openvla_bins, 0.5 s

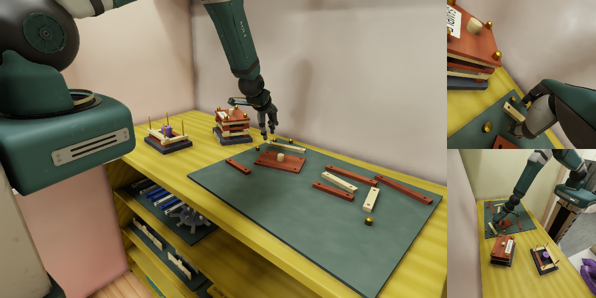R 164 -57 955, 13 90 42, 59 -42 69, 23, tips 15 21 125, 15 73 126, 6 44 74. Base. Camera 424, -1 -91 -42

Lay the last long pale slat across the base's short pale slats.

172 137 134 109 119 112 61 128 128 128 128 128 128 128 128 128 128 128 128
